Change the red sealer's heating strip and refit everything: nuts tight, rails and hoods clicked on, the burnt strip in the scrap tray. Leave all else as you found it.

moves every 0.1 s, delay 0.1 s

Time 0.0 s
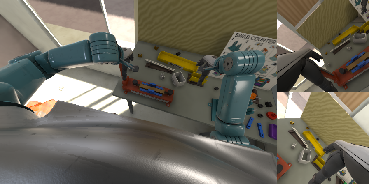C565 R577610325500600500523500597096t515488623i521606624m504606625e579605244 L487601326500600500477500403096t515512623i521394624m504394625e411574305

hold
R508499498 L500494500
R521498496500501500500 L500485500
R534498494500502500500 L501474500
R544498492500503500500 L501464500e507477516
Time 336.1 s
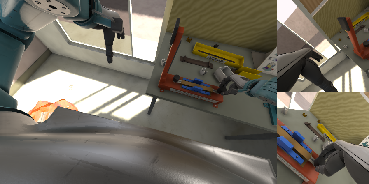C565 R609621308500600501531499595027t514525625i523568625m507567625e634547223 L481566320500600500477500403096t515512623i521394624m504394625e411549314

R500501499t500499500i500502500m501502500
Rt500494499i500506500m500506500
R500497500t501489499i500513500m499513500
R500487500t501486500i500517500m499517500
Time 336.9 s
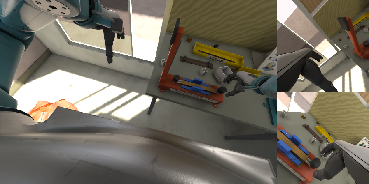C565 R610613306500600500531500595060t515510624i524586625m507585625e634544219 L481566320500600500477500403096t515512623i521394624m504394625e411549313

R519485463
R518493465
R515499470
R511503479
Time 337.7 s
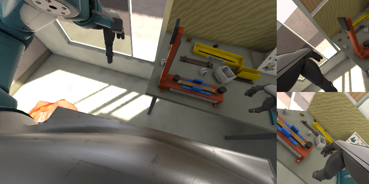C565 R620607285500600500531500595061t515509624i524585625m507584625e631535195 L481566320500600500477500403096t515512623i521394624m504394625e411549313

R500500500
hold
hold
hold
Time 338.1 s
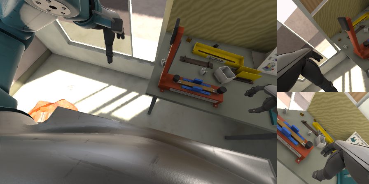C565 R620607285500600500531500595061t515509624i524585625m507584625e631535195 L481566320500600500477500403096t515512623i521394624m504394625e411549313

hold
hold
hold
hold
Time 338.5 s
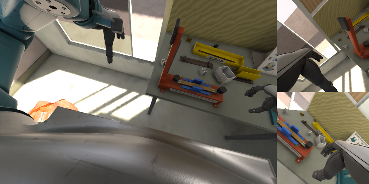C565 R620607285500600500531500595061t515509624i524585625m507584625e631535195 L481566320500600500477500403096t515512623i521394624m504394625e411549313

done
